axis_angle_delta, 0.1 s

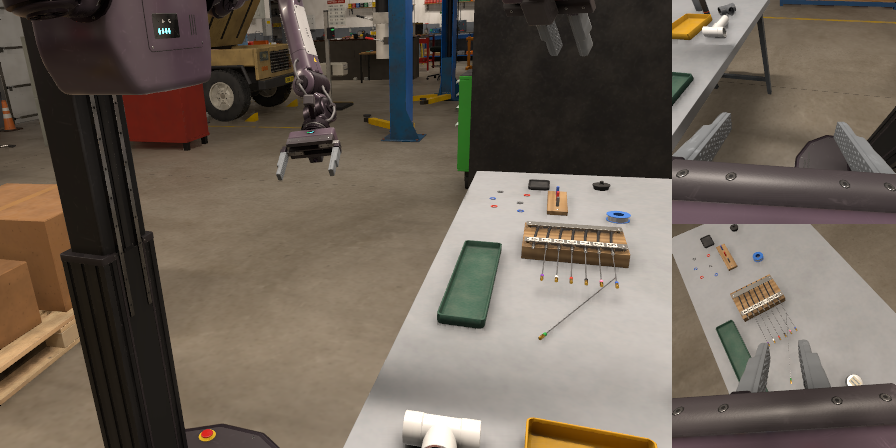R 776 -34 1300, 30 61 -73, 90 -44 0, 30. L 263 230 1034, 15 -87 -47, -99 -12 -10, 110. Camera 755 -873 1343, -34 88 -34, 94 34 -5

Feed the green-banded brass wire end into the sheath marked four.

right position: 0.0 0.0 -0.2; rotation: -0.43 -0.15 -0.89 0.1
left position: 0.0 0.0 -0.2; rotation: 0.56 -0.81 -0.15 0.1
